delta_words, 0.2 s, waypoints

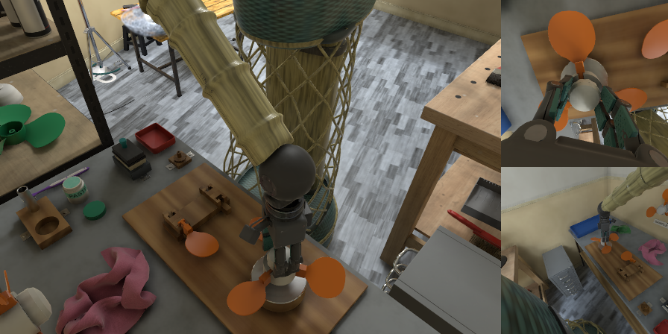R 49 636 400, 0 100 1, -30 -1 95, 50. Base. Camera 775, -1 70 71, 100 1 0

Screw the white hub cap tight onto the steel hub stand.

R right 1 down 2 away 1 cw 48 close 10 B500500501
